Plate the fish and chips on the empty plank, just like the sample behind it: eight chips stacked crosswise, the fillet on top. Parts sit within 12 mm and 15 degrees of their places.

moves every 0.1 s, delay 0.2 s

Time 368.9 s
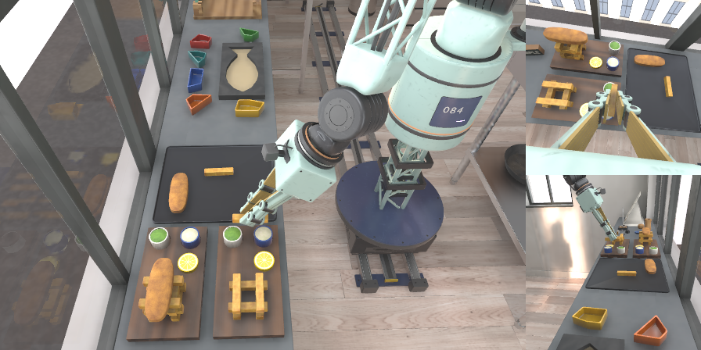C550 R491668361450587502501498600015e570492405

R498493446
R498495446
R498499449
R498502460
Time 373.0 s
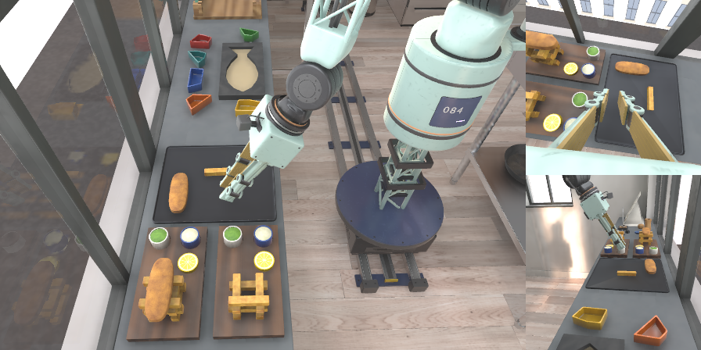C550 R477672391450586497495501600026e556490421

R488511549
R491511539
R494510528
R496507517
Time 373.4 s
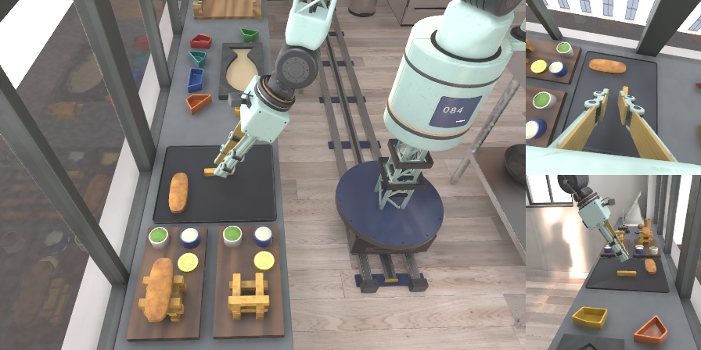C550 R472677414450586496495501600026e544491436

R498505510
R499503504
R500501501
hold
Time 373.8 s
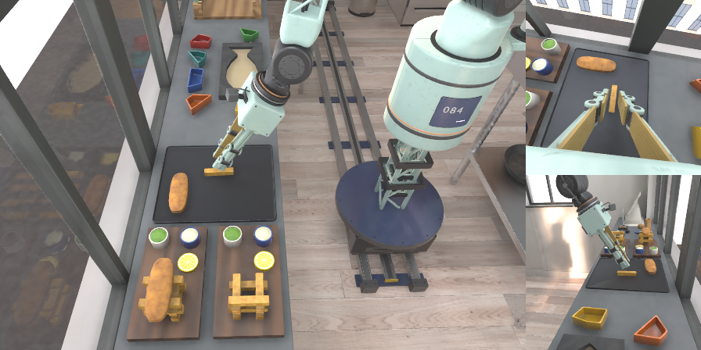C550 R471680419450586497495501600026e541493438

hold
R497509500
R495518501
R494521500
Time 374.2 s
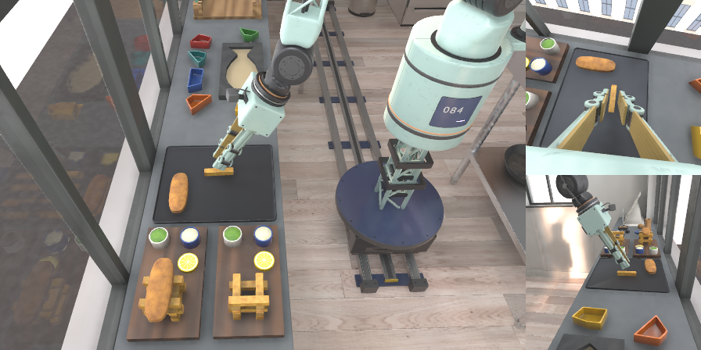C550 R470681419450586498495500600026e540494437

R495516500
R497509500500499501500
R498505500500499500488
R500501500500500500500
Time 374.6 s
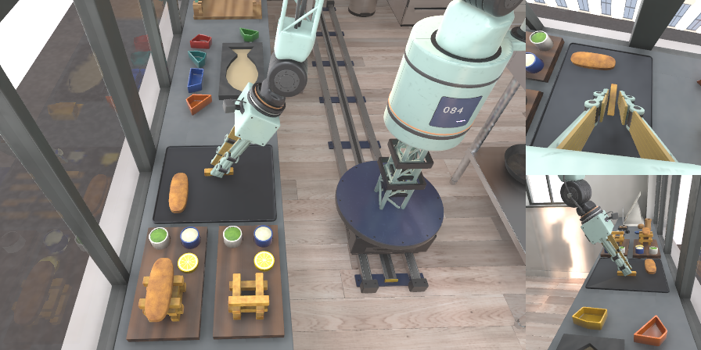C550 R468688420450586498495500600026e536500436

R500501500
hold
R500500500
hold
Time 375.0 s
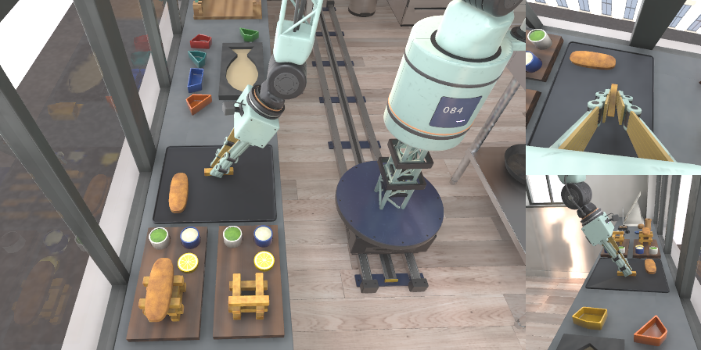C550 R468689420450586498495500600016e535501436

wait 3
R500491500
R501480497
R504471488
R506469476
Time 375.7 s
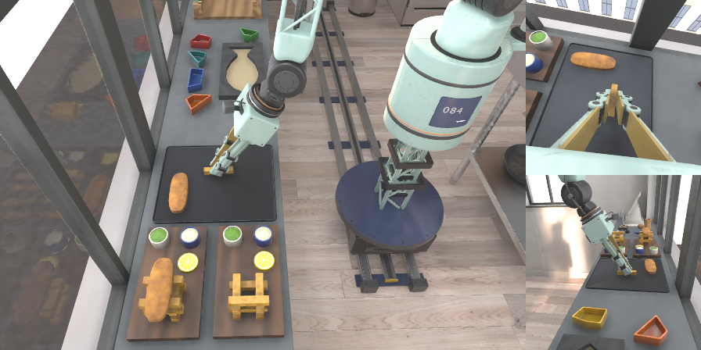C550 R468686419449586498495500600015e536500436

R509474463
R512482455500501500500
R512489451
R512491451
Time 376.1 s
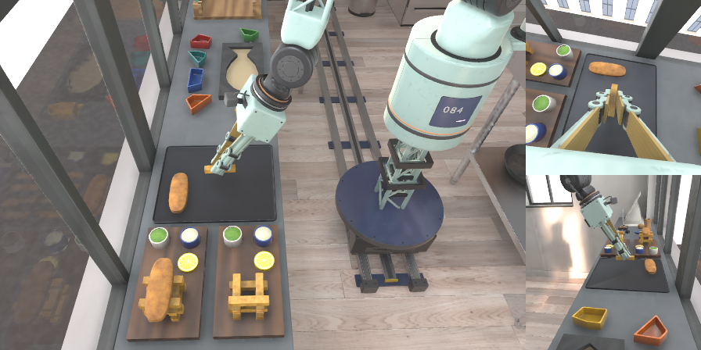C550 R471674407450586497495500600015e546491434

R512491451500501500500
R512492451
R512493451
R512492451
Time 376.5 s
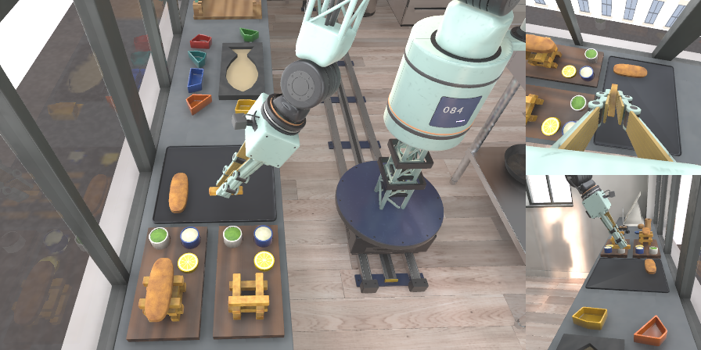C550 R477670383450586499497499600015e558491418

R512492451499500500500
R512492451
R512492450
R512493451499500501500
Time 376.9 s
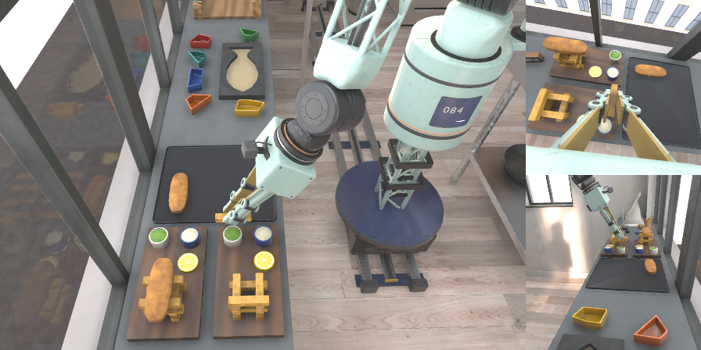C550 R483667362450587500497499600015e566493408

R512496452
R511500455
R508503465498500500500
R506504476
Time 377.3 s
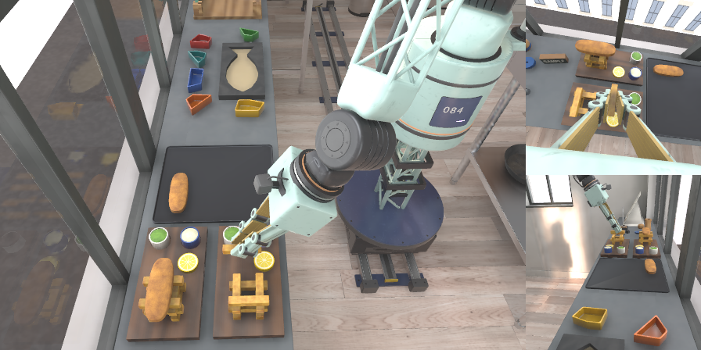C550 R488665343450586500498498600015e571496400

R503505486
R502504492
R500502497
hold
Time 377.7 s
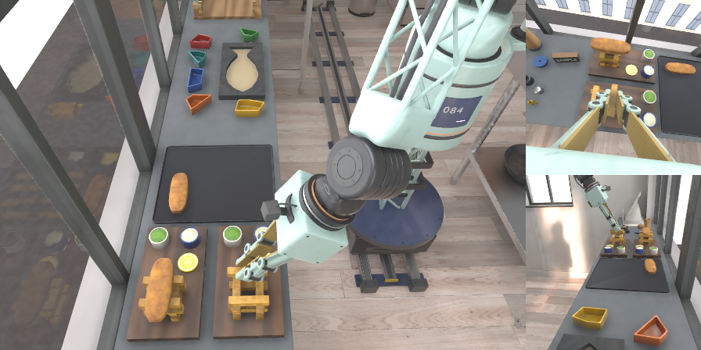C550 R490667334450586500499499600015e574501394

R500500500
hold
hold
hold
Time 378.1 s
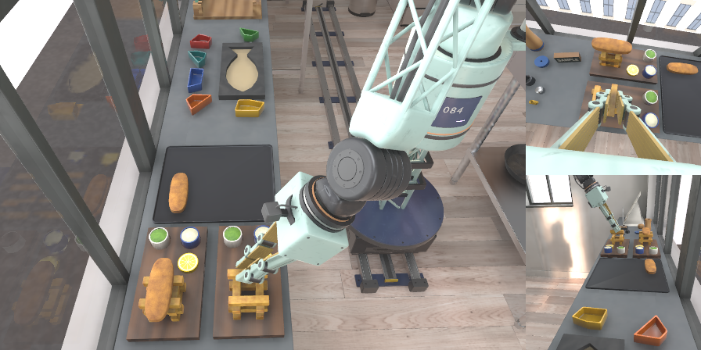C550 R490667333449586499498500600015e574501393

R501507500
R501513500
R501514500
R501510500
R500505500
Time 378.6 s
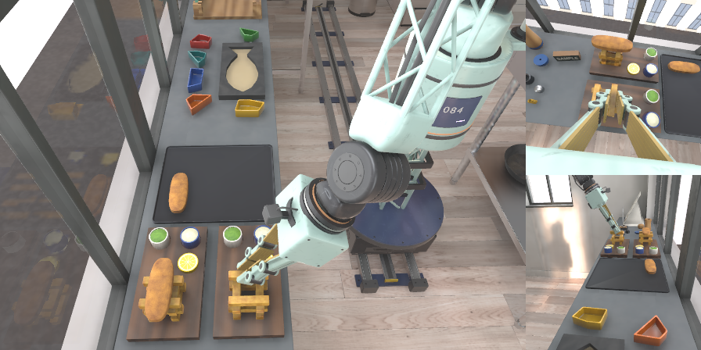C550 R490671333450586499498500600015e573503392

R499503500500500500511
hold
hold
hold
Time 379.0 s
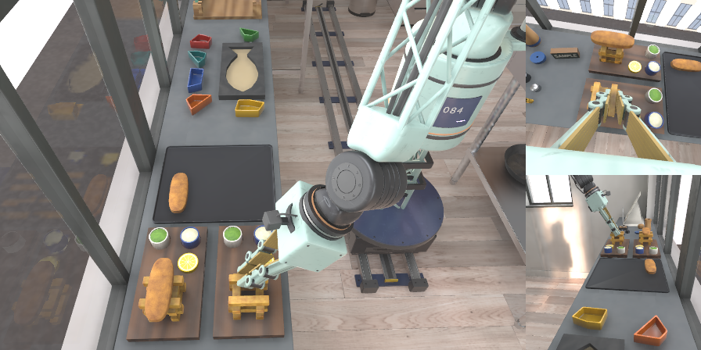C550 R490673333449586499498500600015e572505391

hold
hold
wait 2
R503491500501498500500
R503482503501495500500
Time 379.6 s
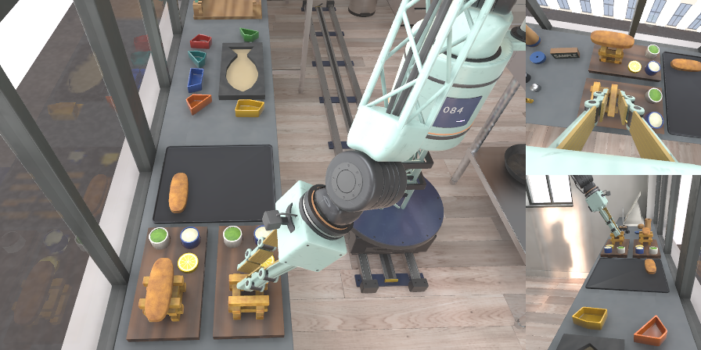C550 R490673333449586499498500600026e572504391

R496478515500488500500
R485483529500480498536
R477492539500476496500
R472500541500475495500
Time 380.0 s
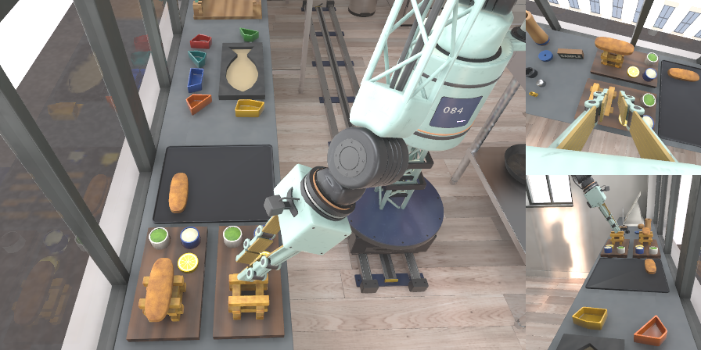C550 R488665339450586491480499598026e571495401

R470508542501475496500
R471508542501474497500
R475507539501475497500
R476507535500477498500
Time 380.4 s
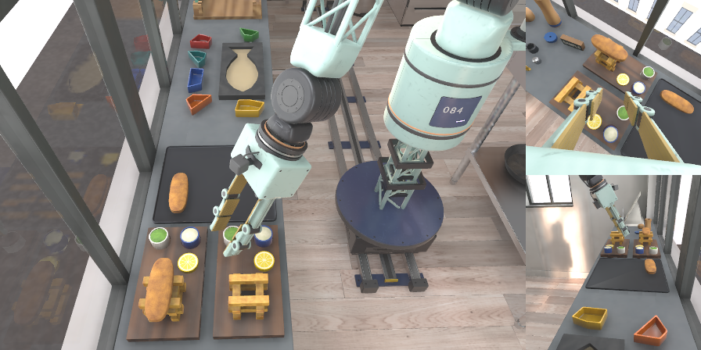C550 R476666357461589475445499583062e556492419

R476508534500477500500
R474507536499476501500
R472506538498475501500
R471506539497474501500
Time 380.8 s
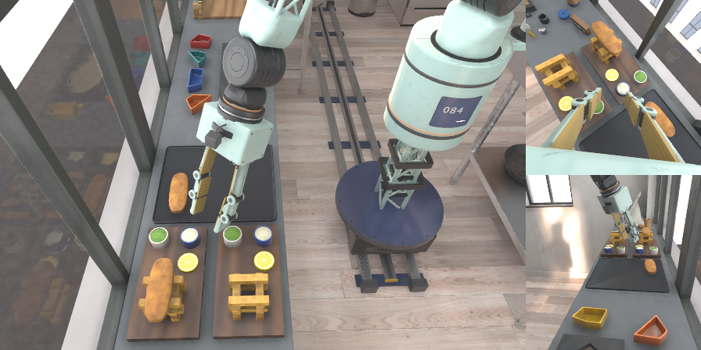C550 R467669370472589465421499562062e545493431

R471507540496475500500
R471508540496477500500
R472509539497478500500
R473510537497479501500
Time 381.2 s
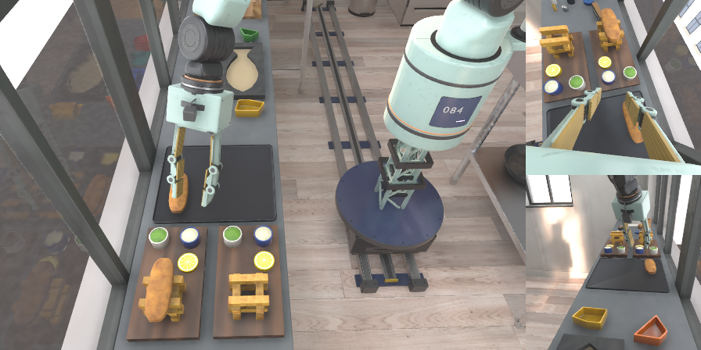C550 R453672390489587452403500524062e526502454

R478510531498483500500
R484510522499489500500
R490507513499494501500
R494505507500498501500
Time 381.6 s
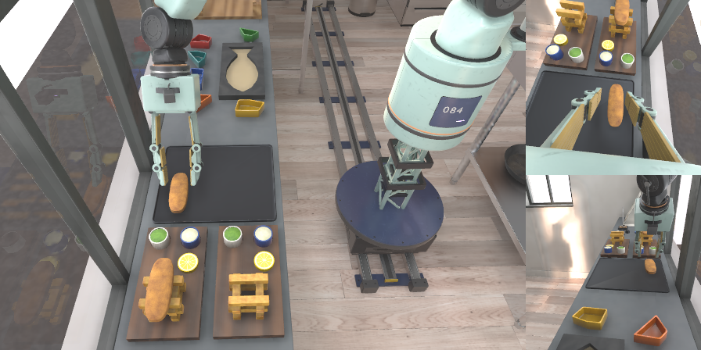C550 R444676403502586449400501497062e514513465

R496502504500500501500
hold
R500501500
hold
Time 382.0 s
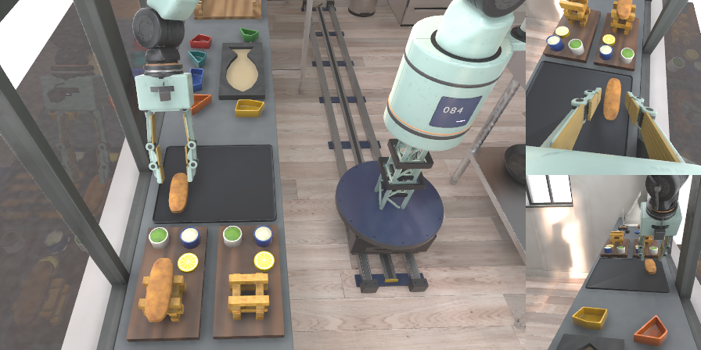C550 R442678405503585448400500495062e513515467

hold
hold
R501510496
R501520493
R501524492
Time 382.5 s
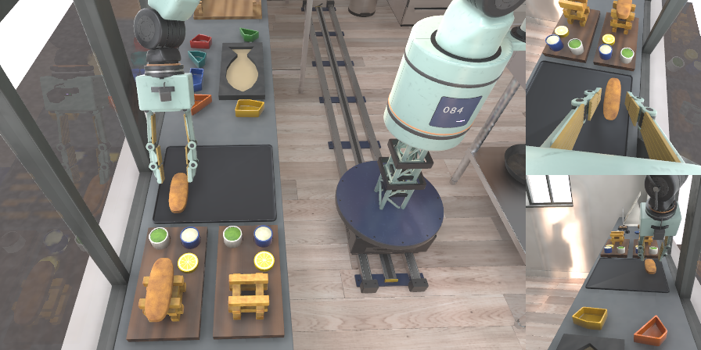C550 R442678405502585448400500495062e512515466

R500519494500500500500
R500511497
R500506499500500500482
R500501500
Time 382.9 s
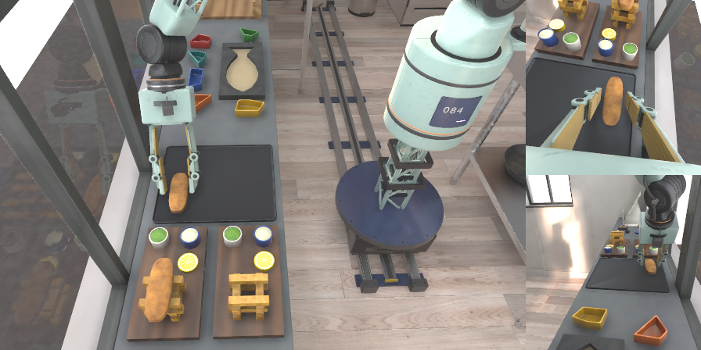C550 R442687402503586448400500495062e509522464

R500501500
hold
hold
hold
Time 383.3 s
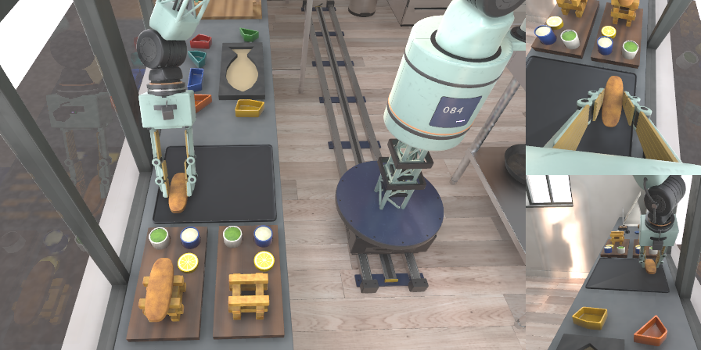C550 R442688402503585448400500495046e509522464

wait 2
R500491500500501500500
R501480498500503500500
R505468492500504500500
R510464483500504500500
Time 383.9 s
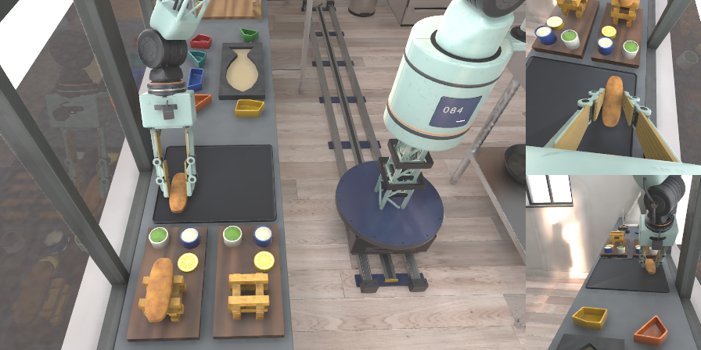C550 R442686402502585448400500496046e511519464

R518468472501503500500
R524476463
R526485459
R527489458500498499500
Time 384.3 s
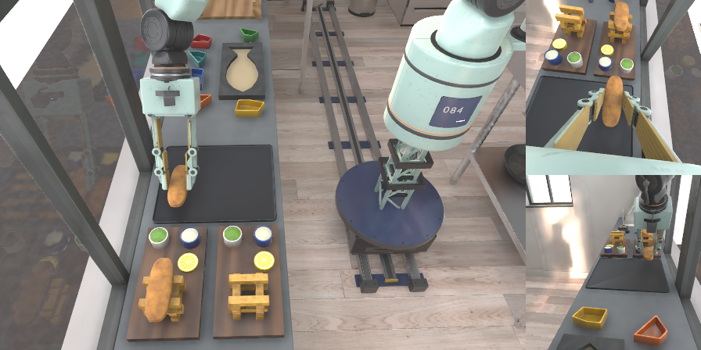C550 R448672393499586448400500502046e521506458

R528491457
R527491457
R528490458
R527491458499499500500
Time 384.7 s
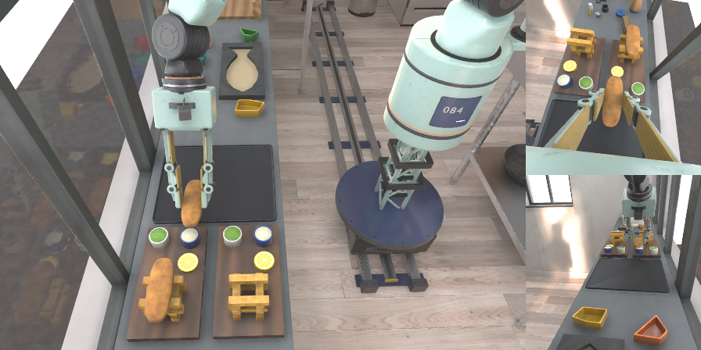C550 R460667374500586449400500500046e529502446

R527491457
R527490457
R528491458
R528492458
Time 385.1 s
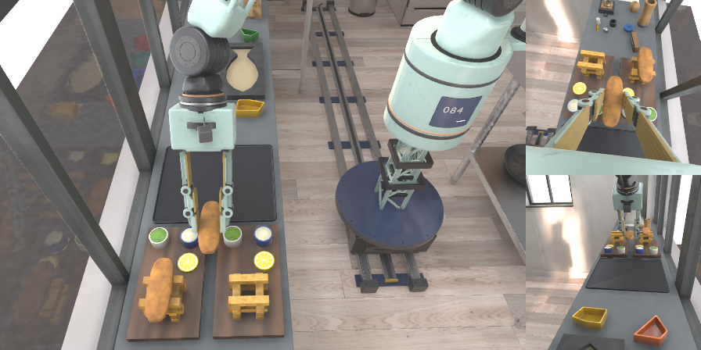C550 R472663356500586449400500500046e538499435

R527495458
R524498461
R519502470
R513505480499499500500
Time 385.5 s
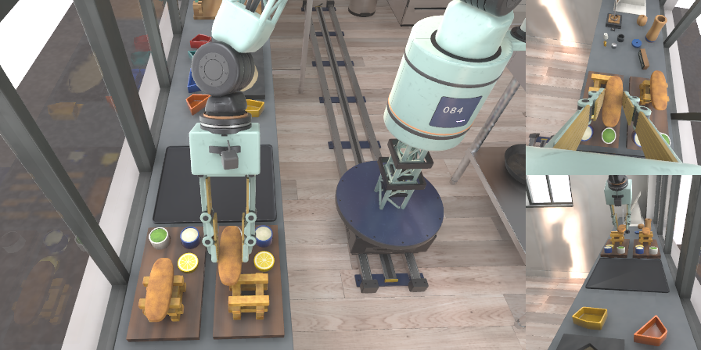C550 R484661337500586449400500500046e546498424

R508505488
R504504493499499499500
R502502497
R500500500499499500500
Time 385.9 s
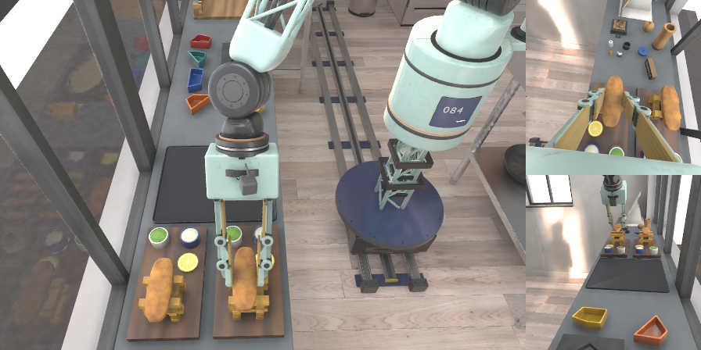C550 R489663329500586449400500499046e548499419

hold
hold
R501508500
R501515499
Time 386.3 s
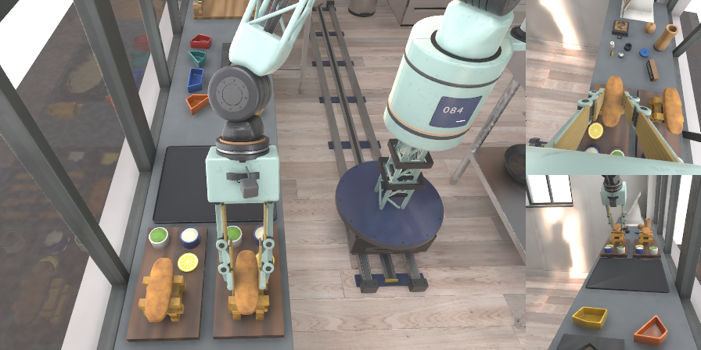C550 R489663329501586448400500498045e547500420

R501515499
R500509500
R501505501
R500504500500500500516
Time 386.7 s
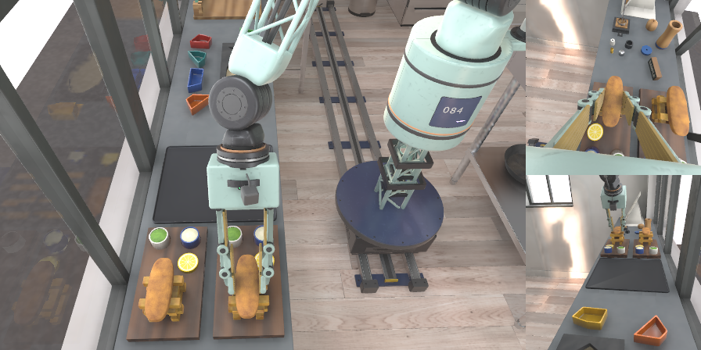C550 R489668328501586448400500498045e545503418

hold
hold
hold
hold
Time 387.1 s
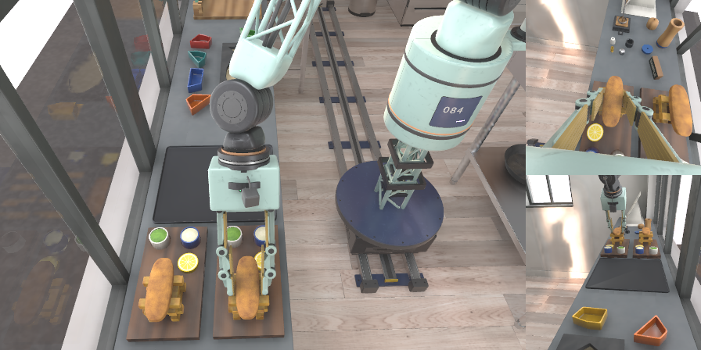C550 R489669328501586448400500498062e545504418

hold
R500492502
R500482506500500500540
R500470512500500500540
R499463517500500500540
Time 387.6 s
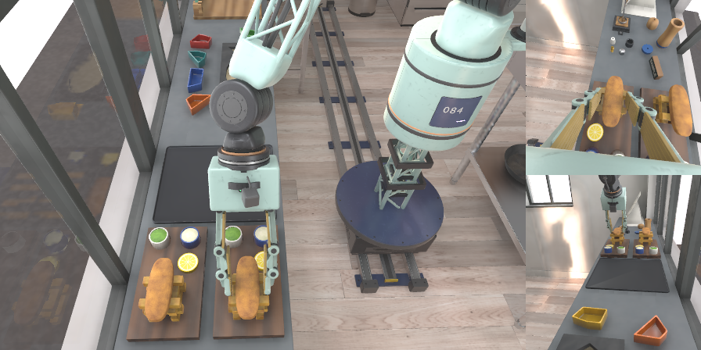C550 R489668329501586448400500498062e546503418

R499459522500500499540
R499458525500500499534
R499461524
R500465522
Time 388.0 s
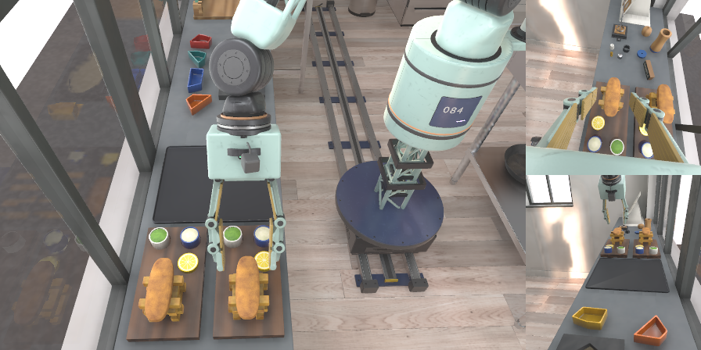C550 R489653336500585448400499498090e551491426

R500476516
R500486510
R499494504
hold
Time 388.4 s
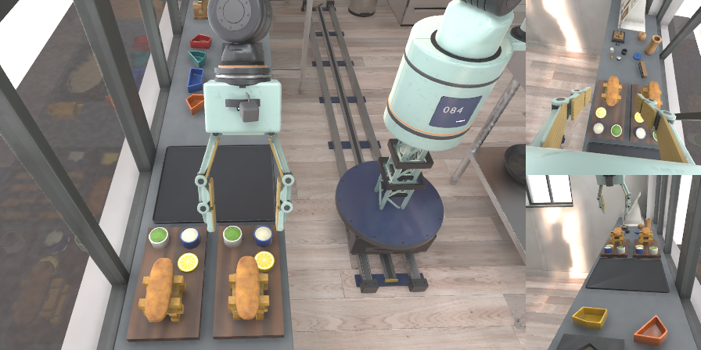C550 R489637345500585447400500499110e556480437

hold
hold
hold
hold
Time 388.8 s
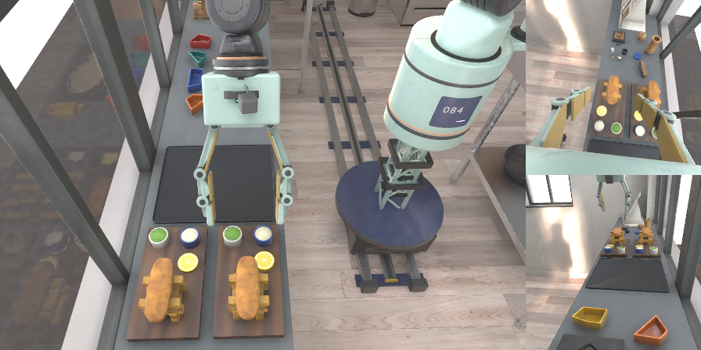C550 R489636346501585448400500498110e556480437

hold
hold
hold
hold
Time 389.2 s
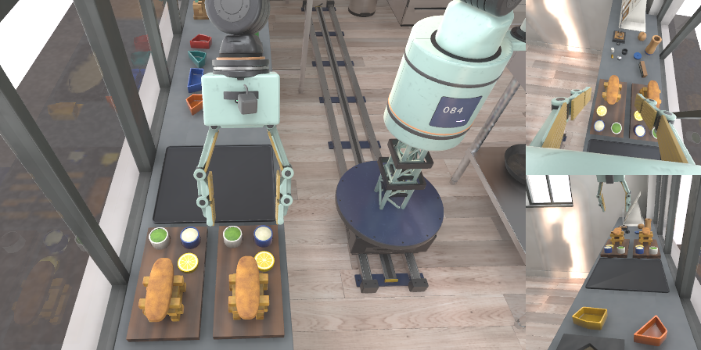C550 R489636346501585448400500498110e556480437

hold
hold
hold
hold
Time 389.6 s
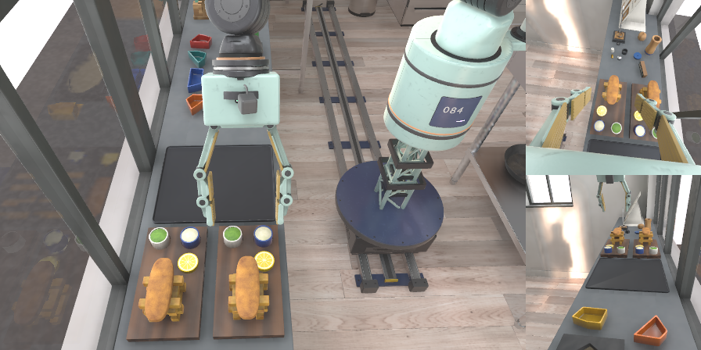C550 R489636346501585448400500498110e556480437

done
